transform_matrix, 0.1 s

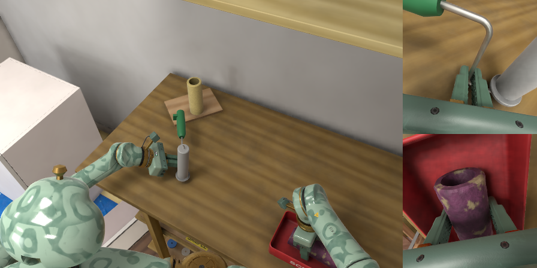R 272 -541 804, -15 -11 -98, 78 -62 -5, 53. L 613 -198 802, 12 -85 -51, -99 -14 0, 7. Base. Camera -103 -260 1778, 65 -1 -76, -8 -99 -6
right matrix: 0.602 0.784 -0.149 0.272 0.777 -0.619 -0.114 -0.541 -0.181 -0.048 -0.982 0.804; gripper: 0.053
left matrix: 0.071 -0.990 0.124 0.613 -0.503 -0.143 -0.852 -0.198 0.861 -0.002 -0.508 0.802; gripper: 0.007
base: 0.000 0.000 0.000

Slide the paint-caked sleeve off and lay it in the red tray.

right matrix: 0.598 0.788 -0.147 0.273 0.781 -0.614 -0.115 -0.541 -0.181 -0.046 -0.982 0.799; gripper: 0.043
left matrix: 0.064 -0.990 0.129 0.613 -0.504 -0.143 -0.851 -0.199 0.861 -0.011 -0.508 0.801; gripper: 0.000
